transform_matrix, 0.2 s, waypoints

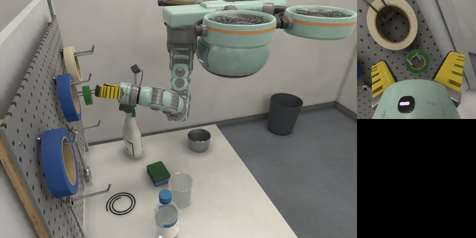R 608 283 354, 95 -26 20, -16 -90 -39, 87. Camera 575 1078 736, -23 -80 -55, -96 28 0
matrix: -0.279 -0.162 0.947 0.608 -0.340 -0.905 -0.255 0.283 0.898 -0.393 0.197 0.354; gripper: 0.087

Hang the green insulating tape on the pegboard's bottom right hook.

matrix: -0.280 -0.165 0.946 0.529 -0.337 -0.905 -0.258 0.284 0.899 -0.391 0.197 0.367
